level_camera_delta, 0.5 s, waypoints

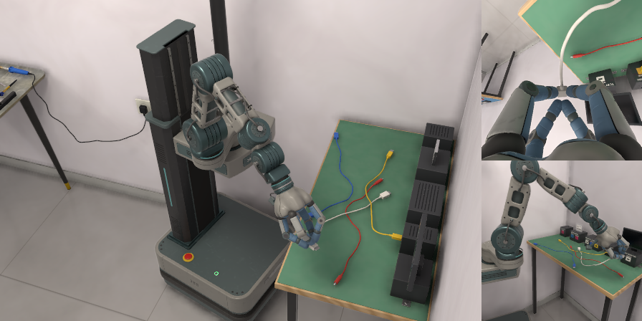R 127 1231 1016, 43 71 -56, 87 -49 4, 12, tips 0 -21 156, 23 0 157, 0 10 151, -9 0 151. Camera 1401, -4 67 74, 100 6 0

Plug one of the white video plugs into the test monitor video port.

R620540496499456499488t500517492i470501483m500486492r514500491
